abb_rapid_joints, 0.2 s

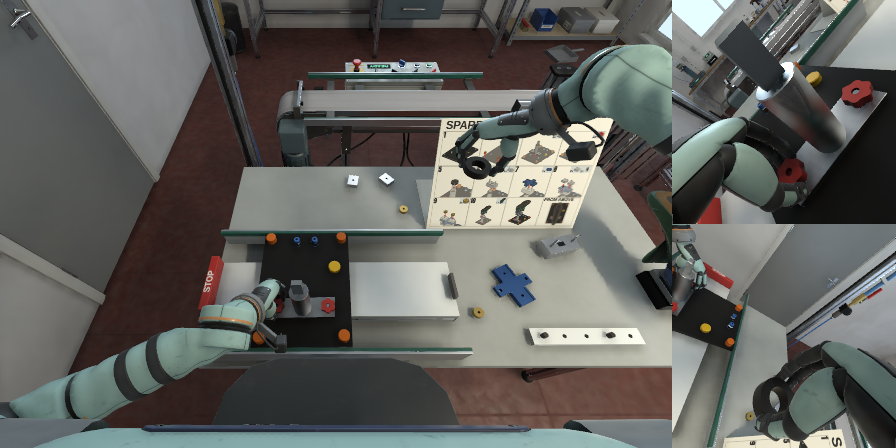R joints 47 72 -38 105 118 -74 -3, 459 -250 341, 0 0 -100, 50 87 0, 38, tips 13 13 104, 18 63 105, 3 64 105. L joints 5 40 -54 126 19 -82 83, 292 127 90, 1 -6 -100, -99 16 -2, 24, tips 13 -21 104, 20 -57 105, 5 -58 105. Torso joints 377. Base. Head 0 54. Camera 74 1 718, 57 0 -82, 0 -100 0
T_ROB_R: MoveAbsJ [47.0,72.4,-38.3,105.1,118.4,-74.2,-2.9], vmax, fine, tool0;
T_ROB_R: g_MoveTo 38.2;
T_ROB_R: Set_thumb [12.8,12.9,104.4];
T_ROB_R: Set_index [18.0,63.3,105.3];
T_ROB_R: Set_middle [3.4,64.2,105.0];
T_ROB_L: MoveAbsJ [5.1,40.2,-54.0,125.9,18.8,-81.9,83.2], vmax, fine, tool0;
T_ROB_L: g_MoveTo 23.7;
T_ROB_L: Set_thumb [12.8,-21.0,104.2];
T_ROB_L: Set_index [20.4,-57.0,105.3];
T_ROB_L: Set_middle [4.6,-57.7,105.2];
Set_torso [377.2];
Set_base [0.0,0.0,0.0];
Set_head [0.1,54.3];

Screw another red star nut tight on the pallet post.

T_ROB_R: MoveAbsJ [47.0,72.5,-38.2,105.2,118.6,-74.2,-3.0], vmax, fine, tool0;
T_ROB_R: g_MoveTo 23.5;
T_ROB_R: Set_thumb [14.1,29.9,101.4];
T_ROB_R: Set_index [16.8,52.8,103.3];
T_ROB_R: Set_middle [4.5,57.7,103.3];
T_ROB_L: MoveAbsJ [17.4,53.3,-63.6,124.4,26.3,-56.3,61.2], vmax, fine, tool0;
T_ROB_L: g_MoveTo 8.7;
T_ROB_L: Set_thumb [13.5,-35.8,100.6];
T_ROB_L: Set_index [19.3,-50.0,103.7];
T_ROB_L: Set_middle [4.9,-51.0,102.8];
Set_base [0.0,-0.1,0.0];
